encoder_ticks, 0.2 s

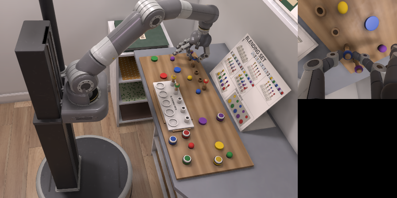R joints -16 44 16 71 -32 80 -142, 654 292 84, -4 2 -100, -87 50 5, 20, tips 0 -22 176, 30 112 167, 0 22 178, -30 116 164. Torso joints 693. Base. Camera 179 -943 1098, 13 67 -73, 99 -12 7
1869,2550,2231,2853,1680,2962,435,20,0,-22,176,30,112,167,0,22,178,-30,116,164,693,0,0,2048

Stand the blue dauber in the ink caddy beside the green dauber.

1869,2544,2231,2848,1677,2975,429,6,0,-11,172,30,108,170,0,5,172,-30,108,169,693,0,0,2048
